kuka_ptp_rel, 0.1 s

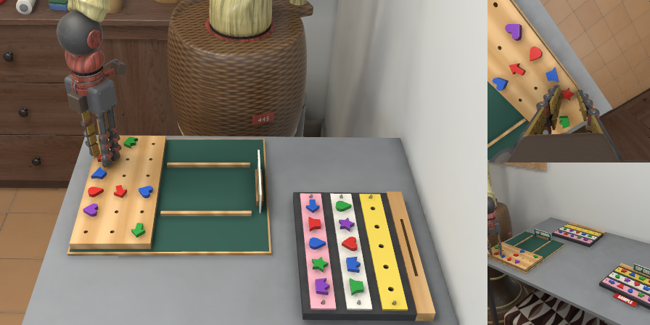R joints 56 13 38 95 0 34 -1, 324 -426 47, 0 1 -100, -81 -58 0, 36. Torso joints 268. Base. Camera 1393 -511 871, -72 28 -64, 35 94 1

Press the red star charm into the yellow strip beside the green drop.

PTP_REL {A1 -0.04, A2 0.02, A3 -0.02, A4 -0.02, A5 -0.02, A6 0.05, A7 0.05}
